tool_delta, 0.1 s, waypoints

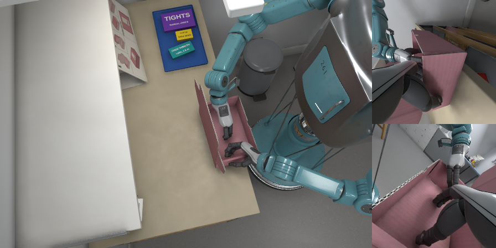R 128 1119 415, 0 100 -1, 24 -1 -97, 81, tips 16 -2 125, 21 95 125, 4 93 125. L 145 1091 266, -69 70 -18, 26 0 -97, 18, tips 12 -31 123, 21 -64 124, 4 -64 123. Base. Camera 1135, -2 94 35, 100 2 0

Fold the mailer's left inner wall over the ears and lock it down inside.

R501497510499501500499t499501500i500499500m500501501 L505501503501502501484t507480494i500510497m500503499 B500500500
